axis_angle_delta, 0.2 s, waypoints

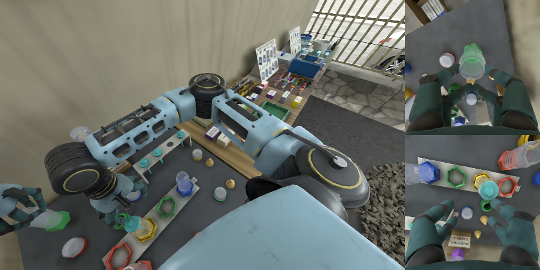R 335 51 196, 0 -1 -100, -34 94 0, 61, tips 19 -39 131, 19 39 131, -19 37 131, -19 -37 131. L 501 283 173, 0 0 -100, 98 -22 0, 34, tips 19 24 131, 19 -26 131, -19 -6 126, -19 6 125. Base. Camera 114 -46 629, 51 -42 -75, -63 -78 0

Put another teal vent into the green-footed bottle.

right position: 6.6 -9.3 0.0; rotation: -0.98 0.21 -0.08 0.2; gripper: 6.1; thumb: 0.0 0.0 0.0; index: 0.0 -0.1 0.0; middle: 0.0 0.1 0.0; ring: 0.0 0.0 0.0
left position: -5.4 -9.8 2.0; rotation: -0.01 0.01 1.00 19.9; gripper: 1.9; thumb: 0.0 -2.0 -0.6; index: 0.0 3.0 -1.2; middle: 0.0 0.7 -0.3; ring: 0.0 -0.8 -0.3
base: 0.0 0.0 0.0
